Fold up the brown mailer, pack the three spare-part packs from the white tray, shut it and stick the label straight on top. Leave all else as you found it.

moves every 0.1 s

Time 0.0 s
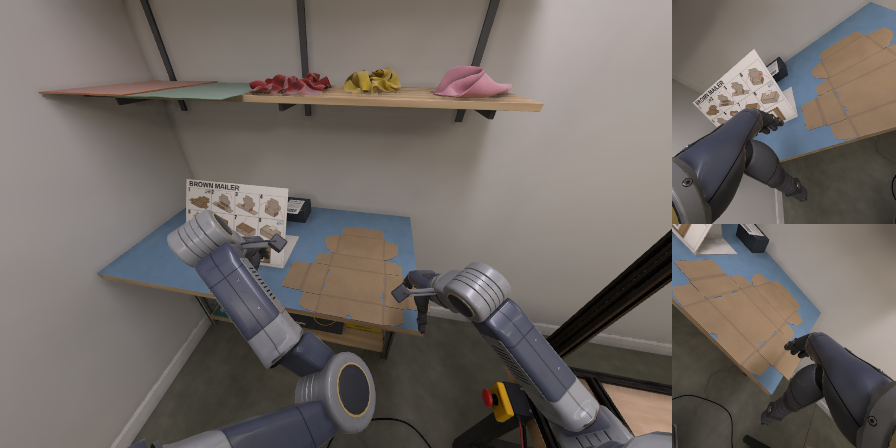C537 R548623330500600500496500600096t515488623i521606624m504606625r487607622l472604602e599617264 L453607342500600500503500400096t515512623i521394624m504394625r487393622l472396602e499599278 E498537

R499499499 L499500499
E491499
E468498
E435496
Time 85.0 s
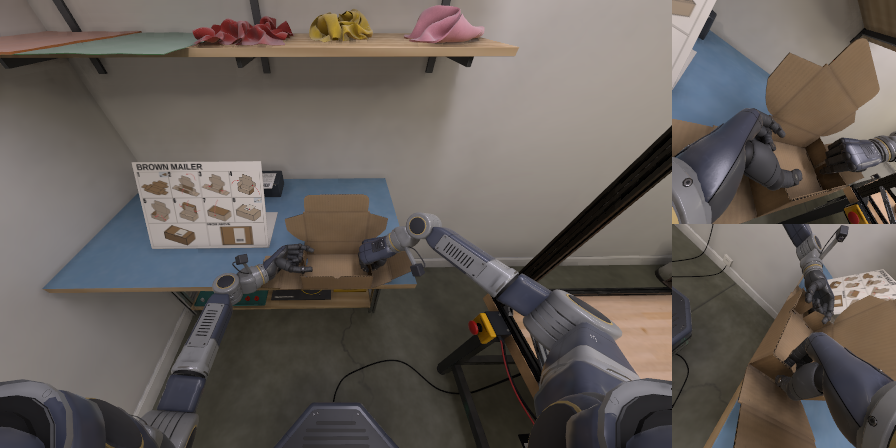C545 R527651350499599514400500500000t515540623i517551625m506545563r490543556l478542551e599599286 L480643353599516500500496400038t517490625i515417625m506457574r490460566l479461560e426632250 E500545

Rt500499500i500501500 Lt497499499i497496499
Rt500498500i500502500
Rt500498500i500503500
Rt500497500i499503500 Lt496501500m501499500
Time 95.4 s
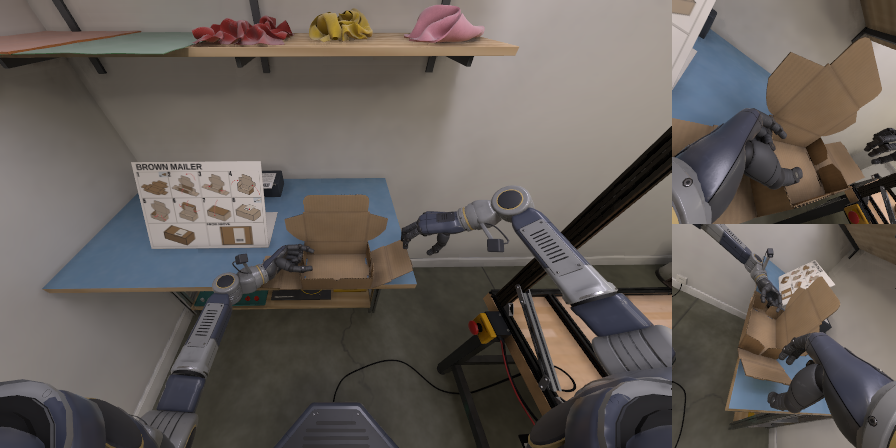C545 R560623349482598507407481531053t515513625i524581625m506581625r490541566l479539560e614593269 L480643353599516500500496400035t518488625i517420626m506456572r490459565l479461558e426632249 E500545

R520512498500507504500t501508499i499496500m500497500r500500499l500500499
R519513498501507504500t500501500i500498500m500498500r500499500l501500500
R518514498502507504500t500508499i500495500m500494499r500500499l500500499
R516515497502507504500t500498500i500501500m500499500r500499500l500500501
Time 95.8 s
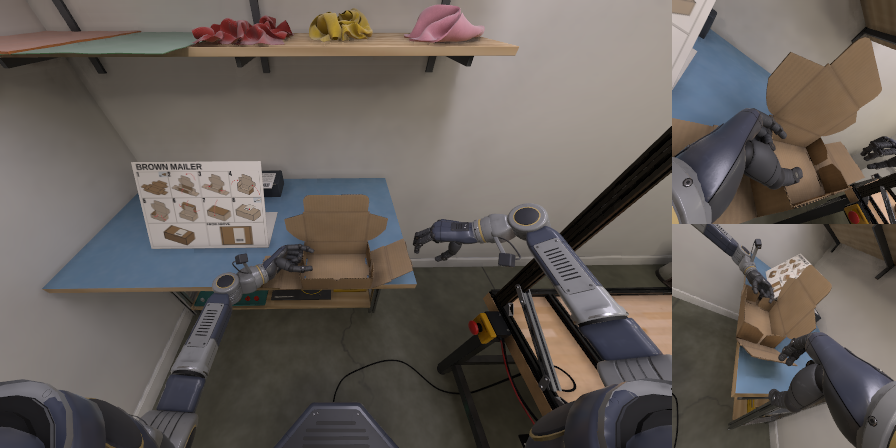C545 R568629348477597511412474541045t515518624i524578626m506578625r490540566l479539559e614598261 L480643353599516500500496400035t518488625i517420626m506456572r490459565l479461558e426632250 E500545

R512518498501506503500t500498500i500501500
R507520499501504503500m500502500
R501522499e494511494
R498523499501500502500r500501500e494509496
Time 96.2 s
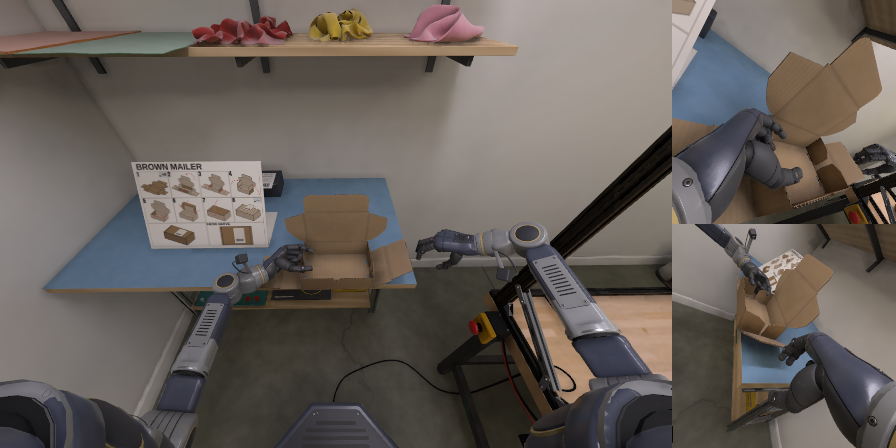C545 R570639348474595514415470544049t515515624i524579626m506579625r490540566l478539560e611604257 L480643353599516500500496400035t518488625i517420626m506456572r490459565l479461558e426632250 E500545

R496524499502500502500
R496522499502500502500
R498513500
R499503500
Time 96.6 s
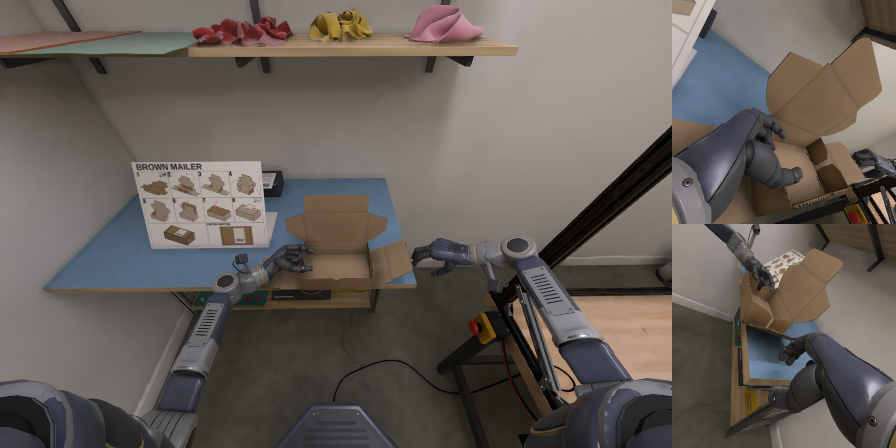C545 R570646348471594516416467544050t515515624i524579626m506579625r490540566l478539560e608609255 L480643353599516500500496400035t518488625i517420626m506456572r490459565l479461558e426632250 E500545

hold
hold
R490497500502498504500t500496500i500504500m500504500
R480493500503495508500t500495500i500505500m500505500
R478488500503493508500
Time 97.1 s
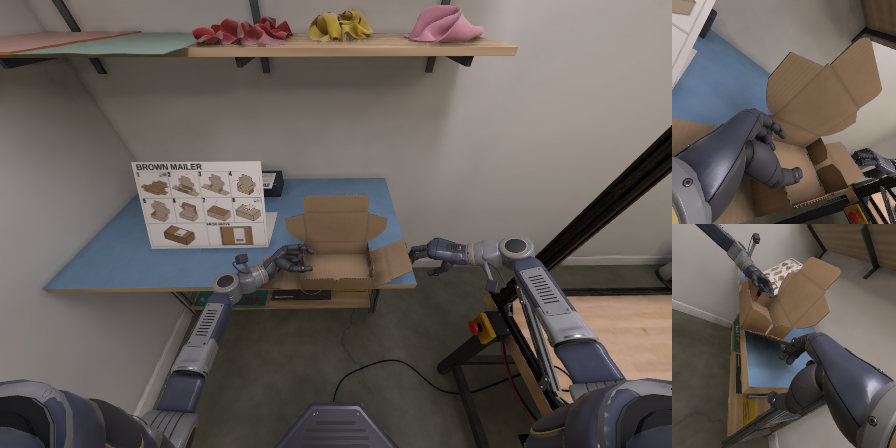C545 R565645348465592517417461540056t515512624i524582626m506583625r490540566l478539560e606610256 L480643353599516500500496400035t518488625i517420626m506456572r490459565l479461558e426632250 E500545

R480484501503491507500
R479484502503490506500e499495515
R477486502502491505500t500499500e499495516
R475488502503491505500e496499514
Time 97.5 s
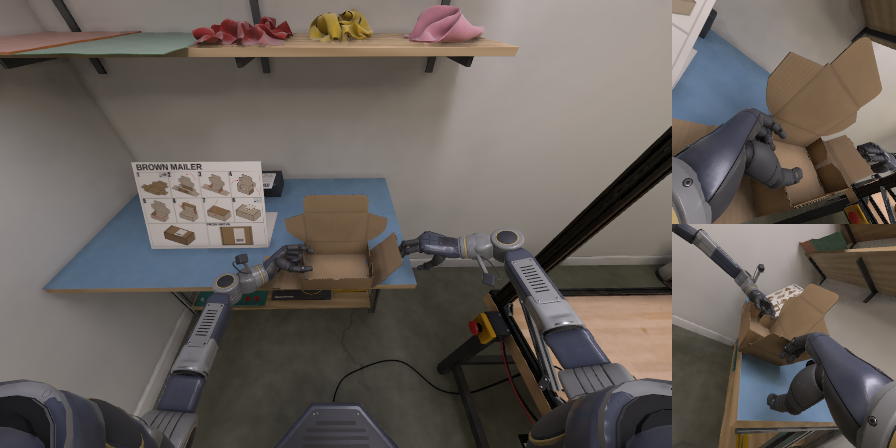C545 R556638349455588515416452527059t515510624i524584626m506584625r490540566l478539560e605609262 L480643353599516500500496400035t518488625i517420626m506456572r490459565l479461558e426632250 E500545

R475489502505492505500e494502512
R475490502508494504500e492504507
R475491502509495504500e491506505
R475493501508495504500e491506506
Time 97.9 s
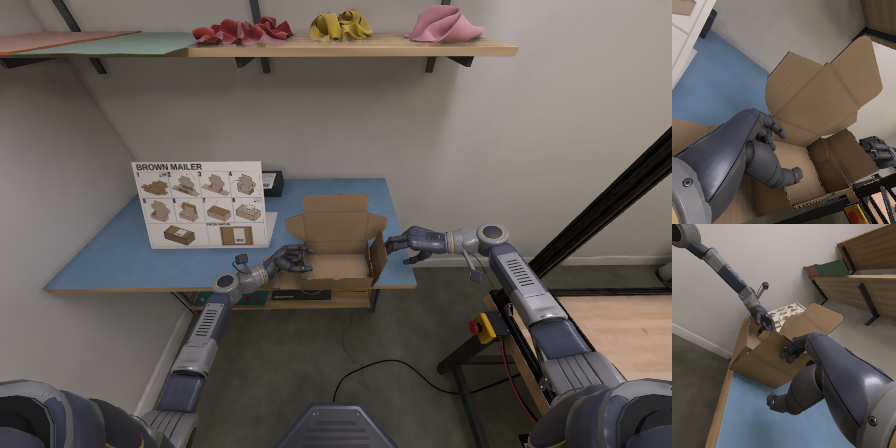C545 R545634350447583519418445512060t515509624i524584626m506584625r490540566l478539560e602611265 L480643353599516500500496400035t518488625i517420626m506456572r490459565l479461558e426632250 E500545

R475495501507495505500e491505507
R476497501504495505500
R477501501501496504500
R477504500
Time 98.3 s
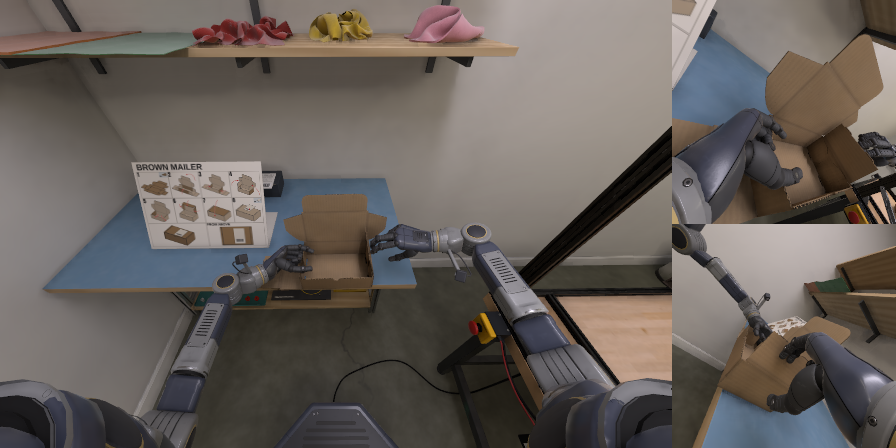C545 R534632351441578520421439503059t515509624i523583625m506584625r490540566l478539560e598613269 L480643353599516500500496400035t518488625i517420626m506456572r490459565l479461558e426632250 E500545

R478507500500499501500
R479511500500499500500i500503500
R482515500500499500500
R488518500501499500500i501504500
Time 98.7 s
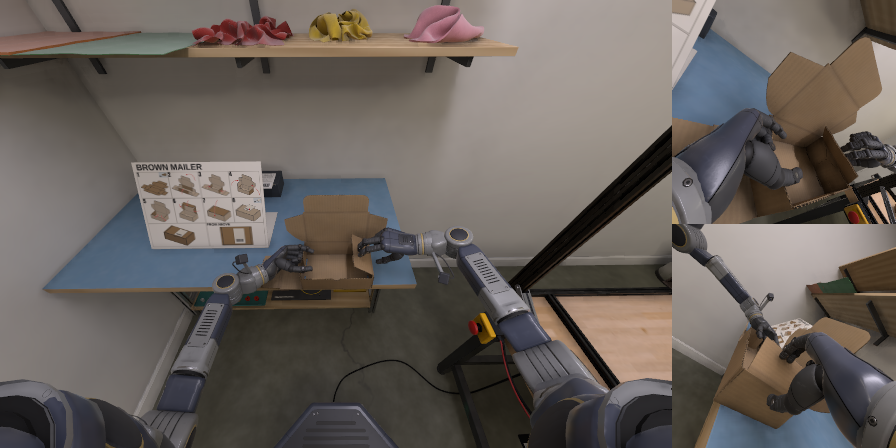C545 R526637351439577519422438502059t515509624i523583625m506584625r490540566l478539560e594615271 L480643353599516500500496400035t518488625i517420626m506456572r490459565l479461558e426632250 E500545

R493520500503500499500e495505499
R494519499505502494500i501502500e500503496
R495515498506503489500
R497508499504502492500
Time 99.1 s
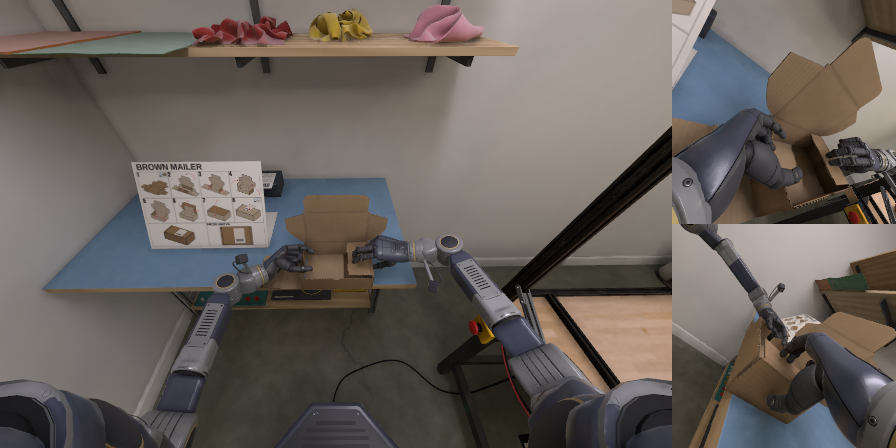C545 R523645351446581525417444499061t515509624i524586625m506584625r490540566l478539560e593617269 L480643353599516500500496400035t518488625i517420626m506456572r490459565l479461558e426632250 E500545

R499503500i500499500
hold
Ri500498500
Rt500501500i500499500m500499500
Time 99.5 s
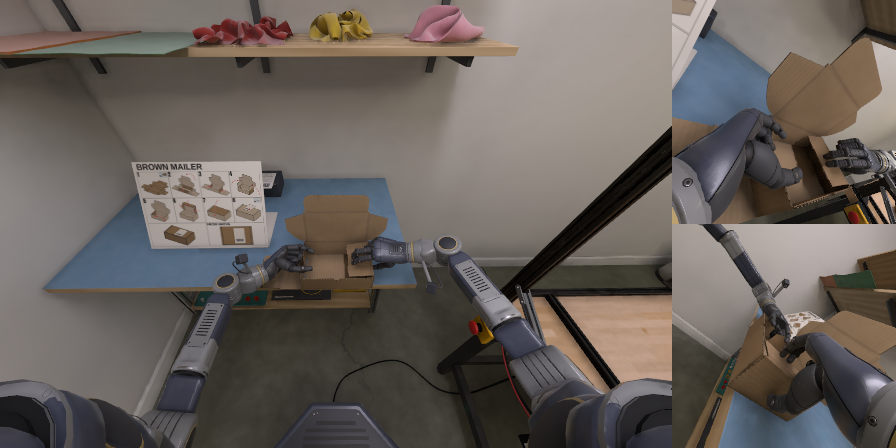C545 R523645351448581526416446499061t515509624i524586625m506584625r490540566l478539560e594617269 L480643353599516500500496400035t518488625i517420626m506456572r490459565l479461558e426632250 E500545

R500502499500500497500t500505500m500495500
R499505499500501493500
R499505499500501491500t500505500m500499500
R499504499500500490500t500499500m500501500
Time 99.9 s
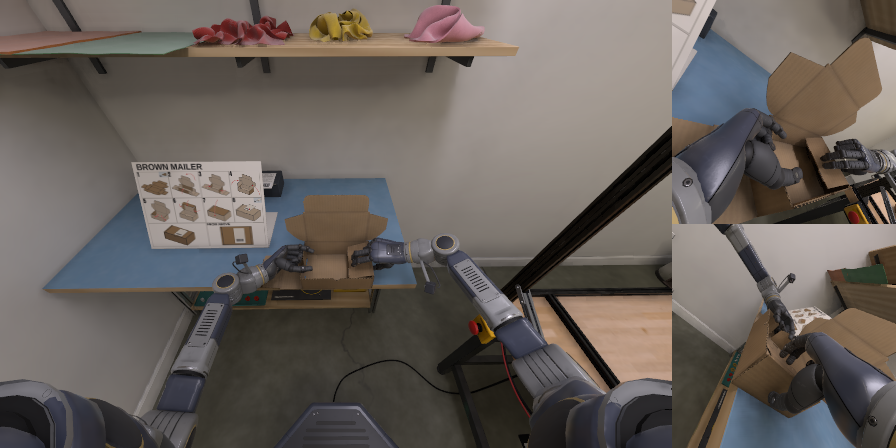C545 R524647351455585526412453500055t515514624i524586625m506581625r490540566l478539560e595616269 L480643353599516500500496400035t518488625i517420626m506456572r490459565l479461558e426632250 E500545

R499504499500500490500t501506499i499496500m500497499r500500499l501500499
R499503499500500490500i499495500r500500498l501500498
R500503500500500490500t500506500m500495500
R500502500500500490500t500505500i500495500m500495500r500500498l500501498
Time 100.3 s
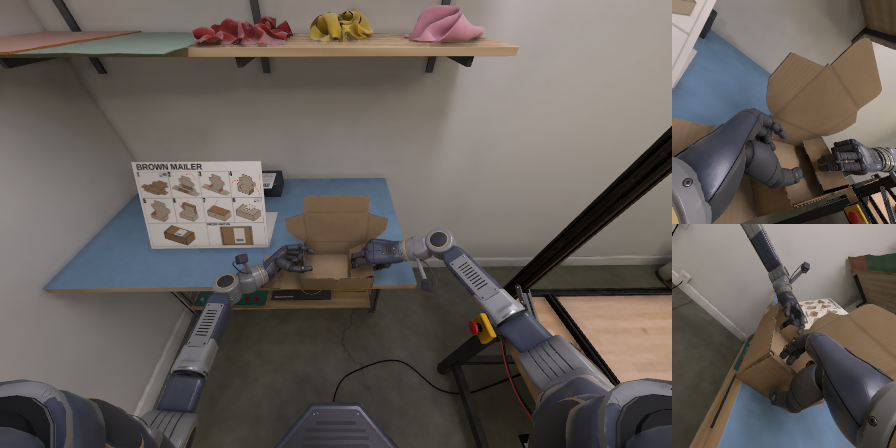C545 R524649351468591526406467500048t516518624i523583625m506580624r490540564l479539559e597612272 L480643353599516500500496400035t518488625i517420626m506456572r490459565l479461558e426632250 E500545

R500502500500500490500
R501503500500500490500t500504500i500496500m500495500e506488510
R501503500501500490500t500504500i500496500
R501502500501500490500i500496500m500496500
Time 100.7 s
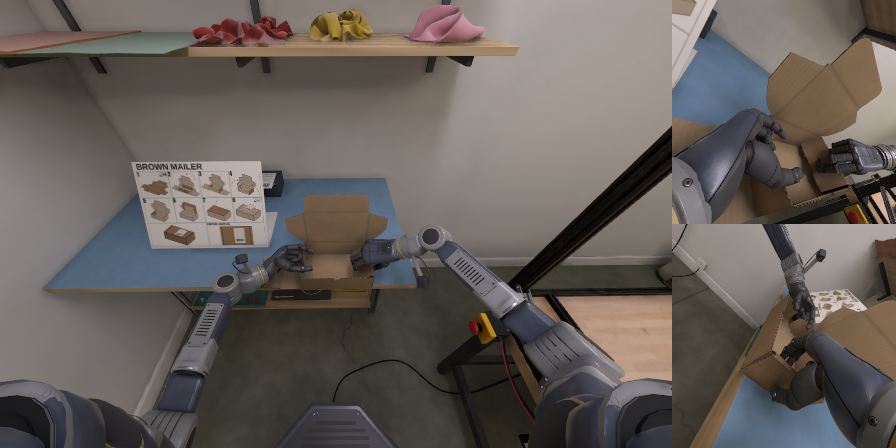C545 R525650351482595526402482500039t516523624i523579625m506576625r490540563l479540557e600608276 L480643353599516500500496400035t518488625i517420626m506456572r490459565l479461558e426632250 E500545

R501502500500500490500t500504500i500496500m500495500
R501502500500500491500i500496500
Rt500504499i500496500m500495500
R501501499500500498500t500504499i500496500m500495500
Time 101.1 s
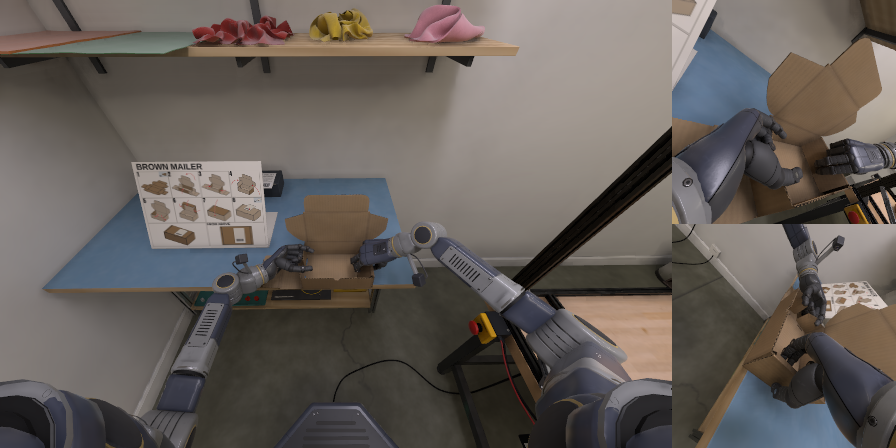C545 R525650351493596526400493500031t516527624i523575625m506572625r490540563l479540557e600604279 L480643353599516500500496400035t518488625i517420626m506456572r490459565l479461558e426632250 E500545

Ri500496499
R500500500t500503499i500496499m500496499
Rt500504500i500496500m500495499
Rt500505499i500497500r500500499l500500499 L500500500500500500500
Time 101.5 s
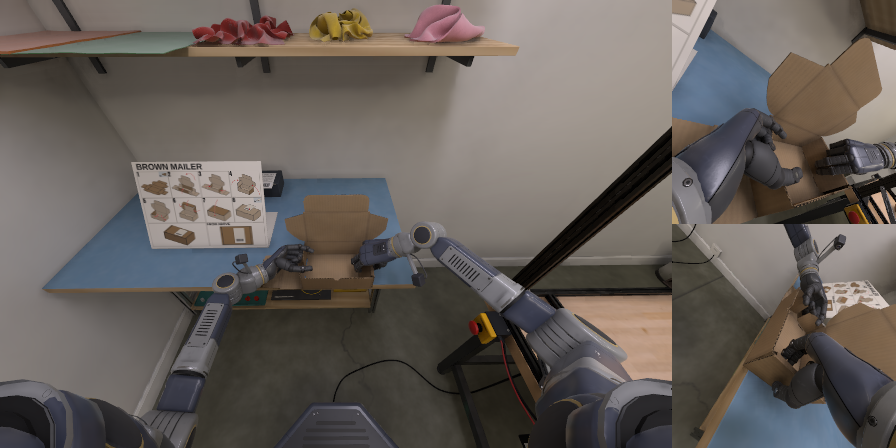C545 R526650351494596526400494500026t516529623i524571625m506569625r490540563l479540557e600604279 L480643353599516500500496400035t518488625i517420626m506456572r490459565l479461558e426632249 E500545

Rt500507499i500496500m500495499
Rt500509497i499495499m500494498
Rt501510497i499495499m500494498
Rt501511497i499495499m500493498r500501499l500500499
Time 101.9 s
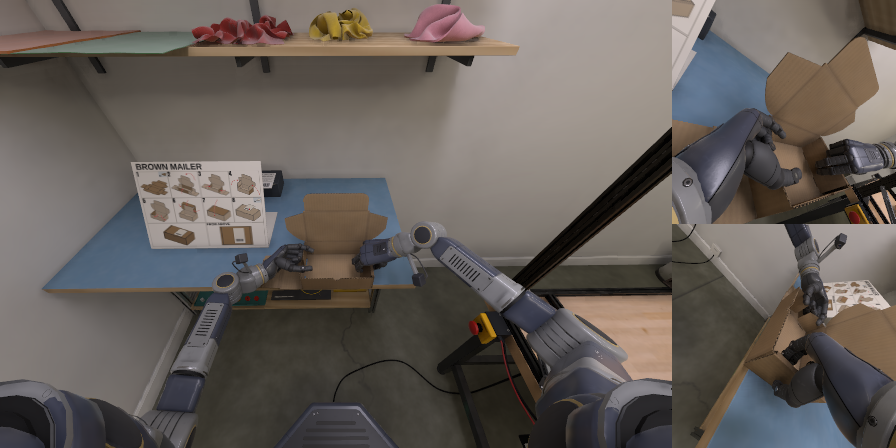C545 R526651350494596526400494500021t516531623i523568625m506566624r490540562l479540556e600604279 L480643353599517500500496400035t517488625i516420626m506456572r490459565l479461558e426632249 E500545

Rt501511497
R499500499500500497500t501513496i500496499r500501499 L499504498499500499500
R500501499500500492500t501514496i500495499m499493498r500500498l501500499 L499506497498499499500
R500501499500500489500t501515496l501501498 L499507497498499499500
